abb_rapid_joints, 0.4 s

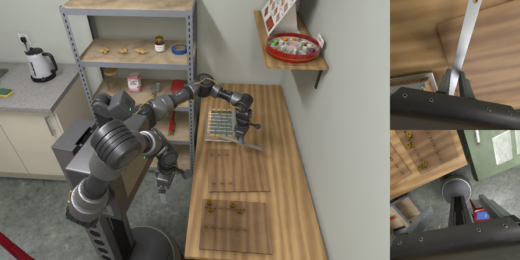R joints 154 2 -115 134 -29 32 -134, 289 -41 331, 0 0 -100, 0 -100 0, 110. L joints 97 60 -114 75 -71 8 -87, 522 561 91, 4 0 -100, -22 -97 0, 19. Torso joints 740. Base. Camera 577 -700 1268, -20 73 -66, 97 25 -1
T_ROB_R: MoveAbsJ [154.1,2.0,-115.0,134.4,-28.9,32.3,-134.0], vmax, fine, tool0;
T_ROB_R: g_MoveTo 110.0;
T_ROB_L: MoveAbsJ [97.1,60.0,-114.4,75.1,-71.1,7.7,-87.0], vmax, fine, tool0;
T_ROB_L: g_MoveTo 19.4;
Set_torso [739.8];
Set_base [0.0,0.0,0.0];

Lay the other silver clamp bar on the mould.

T_ROB_L: MoveAbsJ [96.3,72.5,-110.1,81.0,-73.0,3.7,-63.0], vmax, fine, tool0;
T_ROB_L: g_MoveTo 0.4;
Set_base [0.1,0.0,0.0];
